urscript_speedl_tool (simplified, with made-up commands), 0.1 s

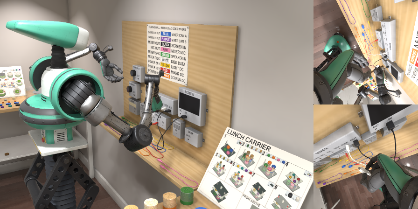R -41 477 1595, -53 57 63, 72 70 -3, 2, tips 19 34 106, 19 56 108, 7 45 62, -10 43 55, -22 42 51. L -198 329 1742, 78 21 -60, 5 -96 -27, 20, tips 15 -29 124, 21 -64 125, 4 -65 125, -12 -65 122, -28 -67 109. Base. Camera 737, 0 28 96, 100 -1 0

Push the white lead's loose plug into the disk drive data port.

right: speedl(in_tool([-0.051, 0.029, -0.115, 0.35, 0.55, 0.20]), a=5)
right: rq_move(255)
right: set_thumb([0.000, 0.000, 0.000])
right: set_index([0.000, 0.000, 0.000])
right: set_middle([0.000, 0.000, 0.000])
right: set_ring([0.000, 0.000, 0.000])
right: set_little([0.000, 0.000, 0.000])
left: speedl(in_tool([0.000, 0.000, 0.000, 0.00, 0.00, 0.00]), a=5)
left: rq_move(201)
left: set_thumb([0.000, 0.000, 0.000])
left: set_index([0.000, 0.000, 0.000])
left: set_middle([0.000, 0.000, 0.000])
left: set_ring([0.000, 0.000, 0.000])
left: set_little([0.000, 0.000, 0.000])
set_base([0.000, 0.000, 0.00])
